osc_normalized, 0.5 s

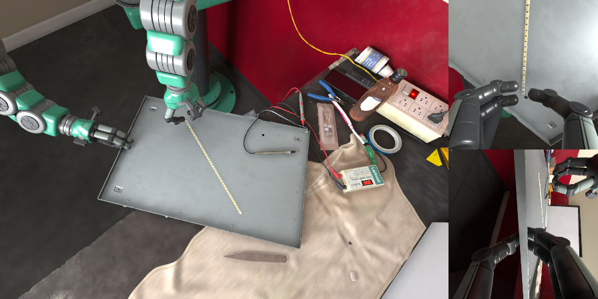R 588 -461 769, 60 73 -34, 21 26 94, 0, tips 0 -10 145, 12 6 146, -12 6 146. L 611 -261 803, 4 -1 -100, 5 -100 1, 13, tips 0 16 130, 12 -15 131, -12 -14 130. Camera 978 -338 1395, -34 20 -92, 46 89 2

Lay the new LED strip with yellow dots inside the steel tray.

[0.000, 0.000, 0.000, 0.000, 0.000, 0.000, 1.00, 0.000, 0.000, 0.000, 0.000, 0.000, 0.000, 0.000, 0.000, 0.000, 0.000, 0.001, 0.076, 0.000, 0.000, 0.000, 0.79, 0.000, 0.000, 0.000, 0.000, 0.000, 0.000, 0.000, 0.000, 0.000]
